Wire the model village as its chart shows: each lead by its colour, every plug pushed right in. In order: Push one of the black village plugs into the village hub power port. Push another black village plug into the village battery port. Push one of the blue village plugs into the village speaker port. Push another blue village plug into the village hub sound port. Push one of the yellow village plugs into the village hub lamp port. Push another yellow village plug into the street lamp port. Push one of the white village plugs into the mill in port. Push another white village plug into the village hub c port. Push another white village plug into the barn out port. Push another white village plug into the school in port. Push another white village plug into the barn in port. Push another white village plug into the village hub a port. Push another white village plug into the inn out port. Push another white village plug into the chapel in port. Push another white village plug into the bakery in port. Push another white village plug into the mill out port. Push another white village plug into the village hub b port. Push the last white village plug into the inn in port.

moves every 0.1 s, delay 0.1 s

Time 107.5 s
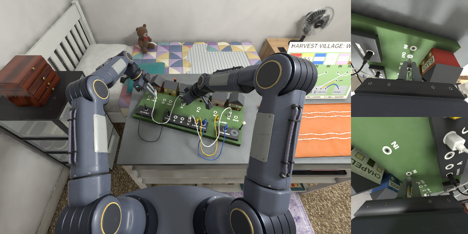C555 R509660391462586535433500426011e557560319 L469660403552585493514500599011e433588334 E500554

R500507501 L500507502
R500508501 L500508502
R500510501 L500510502
R500512501 L500512502
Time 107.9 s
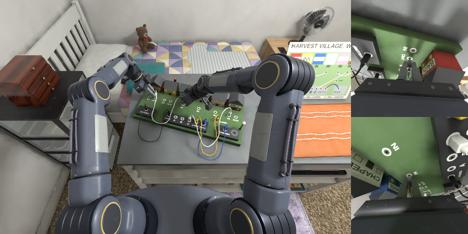C555 R509662391462586535433500426011e558561320 L470663404552585493514500599011e433590335 E500554

R500514501 L500514502500499501500
R500513501 L501514502
hold
hold
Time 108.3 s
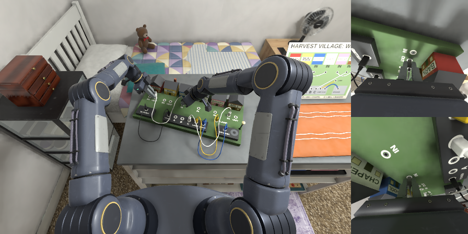C555 R509665392461585535433500426011e558563322 L470665404552585493513500599011e433591336 E500554

R500504501 L500505502
R500501501 L500502502
R500500501 L500501502
hold
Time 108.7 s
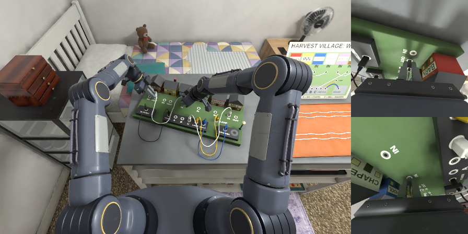C555 R509664391462586535433500426011e558562321 L470664404552585493513500599011e433591335 E500554

hold
R500500501500500500510 L500501502500500500510
R500500501500500500507 L500501502500500500507
hold
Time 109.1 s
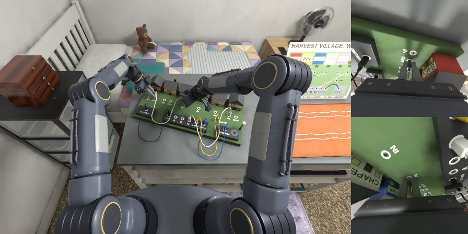C555 R509664391462586534433500426011e557562321 L470664403551585493513501599011e433590335 E500554

hold
hold
hold
R502499499 L499499502
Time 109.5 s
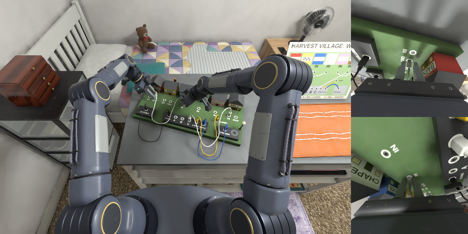C555 R509664391462586535433500426018e557562321 L470664404551586493513500599021e433590335 E500554

R506491496 L495493502
R509480493e502479482 L491486502
R511472492499500499500e500475476 L489481503
R509463492497500497500e496473473 L489477503500500501500
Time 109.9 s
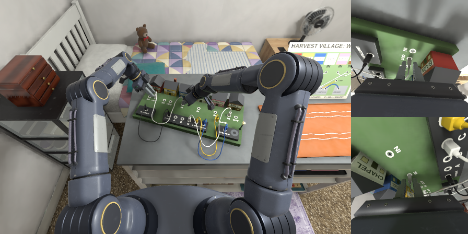C555 R511658389462586535433500426018e558559317 L467660404551586493513500599018e433589334 E500554

R509457493494500494500e491473472 L490472503500500504500
R510455493493499492500e490475473 L491466502501500506500
R515461490493497490500 L492464501501500507500
R519471487493493489500 L492465497501500509500
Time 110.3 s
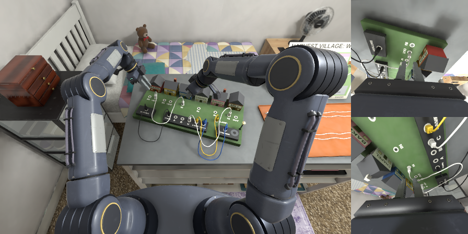C555 R516640385469591528433500425018e556549308 L463647404546588494513500599018e433584333 E500554

R521483486494489489500 L491469491501500510500
R522492485495487489500 L489476483501499511500e506458478
R524496484496485489500 L487484476501498513500
R525498483496485489500 L486491469500497514500
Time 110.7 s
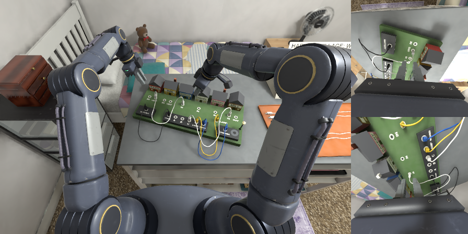C555 R524633378481597517446504416018e556545302 L459635399533594496512500599018e435571327 E500554

R527498483495486489500 L485496466500497514500
R526498483495486489500 L485497465501497513500
R526498483495485489500 L485497464501497514500
R527498482496485488500 L485497463500497514500
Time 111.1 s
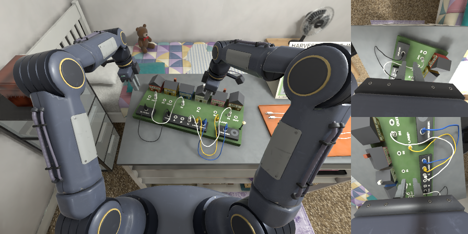C555 R536631370495600507468505405018e558542298 L452632383512599499507500600018e437551311 E500554

R527498483496486488500 L485497463500497514500
R526497483496486489500 L485497463500497514500
R526497483495486489500 L485496463501497514500
R524498486496487490500 L486497468500498512500
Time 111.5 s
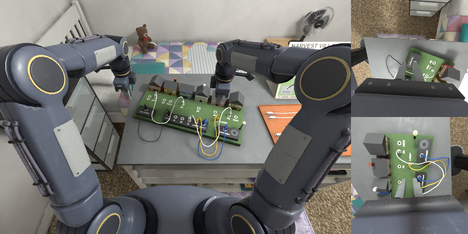C555 R546630363508600503486504401018e560541295 L446630369494600500503500600018e438544301 E500554

R519499490497490492500 L489498475500498509500
R512499494498493495500 L493499484500498506500
R505500498 L497500494500499503500
hold
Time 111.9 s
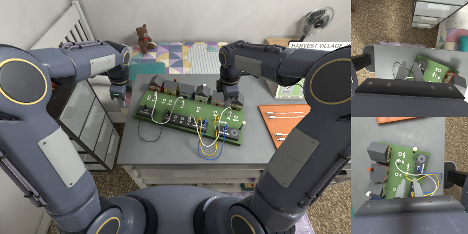C555 R553628359517599501500501400018e561539292 L442629360483599501500499600018e437539292 E500554

R500502501
hold
B500499500
B499495500
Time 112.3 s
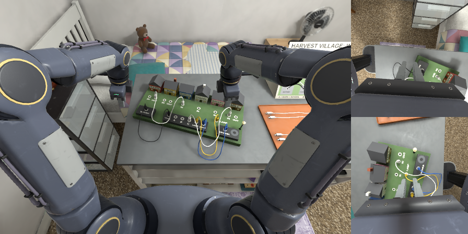C555 R553628359517599500499500400018e561539292 L442629360483599501500499600018e438539292 E500554

B499488500
B498481500
L502501501 B498475500
B497470500
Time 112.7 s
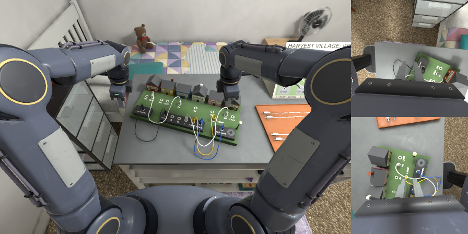C555 R553628359517598500499500400018e560539292 L442629360483599501500499600018e437539292 E500554

B496464500
B496458500
B495452500
B495447500
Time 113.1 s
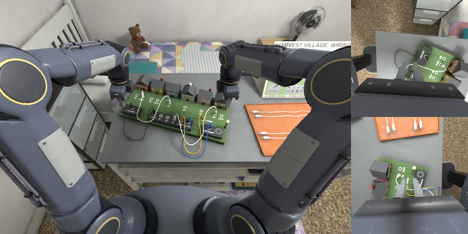C555 R553628359517598500499501400018e559539292 L442629360483599501500499600018e435539292 E500554

B494442499
B494439499
B494435500
B493431500
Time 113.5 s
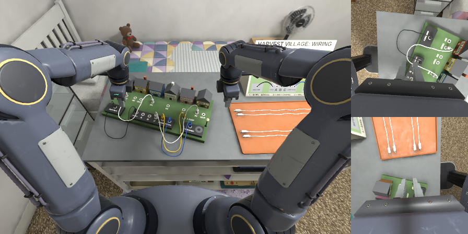C555 R553628359517598500499500400018e558539292 L443629360483599501500499600018e435539292 E500554

B493430500
B492425500
B493424500
B492423499
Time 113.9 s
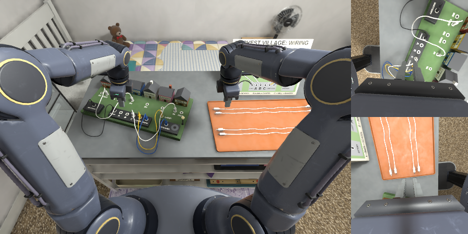C555 R553628359517598500499500400018e557539292 L442629360483599501500499600018e434539292 E500554

B492424499
B492421500
B493423500
B493423500
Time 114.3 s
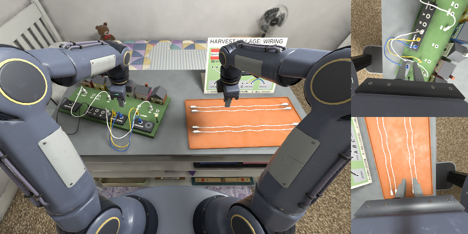C555 R553628359517599500499501400018e557539292 L442629360483599501500499600018e434539292 E500554

B492426499
B492428500
B493430500
B494434500
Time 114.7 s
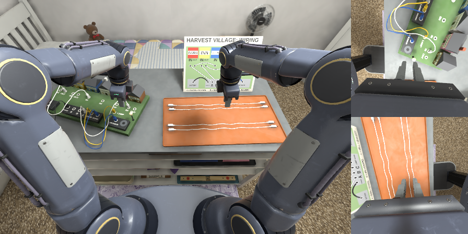C555 R553628359517599500499501400018e557539292 L442629360483599501500499600018e434539292 E500554

B494438499
B494442499
B494444500
B495449500
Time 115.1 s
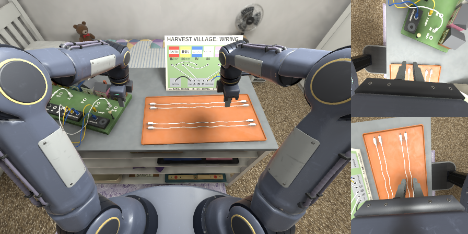C555 R553628359517599500499500400018e558539292 L442629360483599501500499600018e435539292 E500554

B496454500
B496460500
B496467500
B497473500
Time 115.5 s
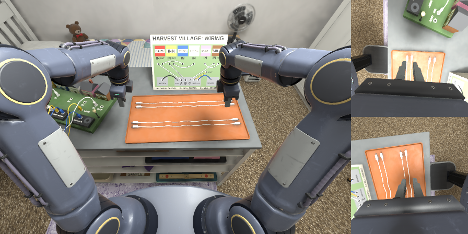C555 R553629359517599500499500400018e559539292 L442629360483598501500499600018e435539292 E500554

B498479500
B499485500
B499492499
hold
